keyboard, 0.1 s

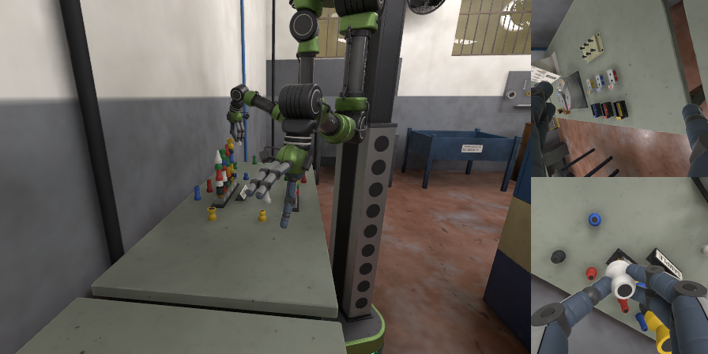R -148 220 1406, 11 99 -13, 62 -16 -76, 11, tips 0 -14 145, 12 15 147, -12 14 146. L 13 219 502, -41 70 -59, 40 72 57, 126, tips 0 75 145, 12 -74 147, -12 -74 147. Base. Camera 462, 0 29 96, 100 0 0

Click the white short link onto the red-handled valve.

R> d12 r5 s23 q1 x11
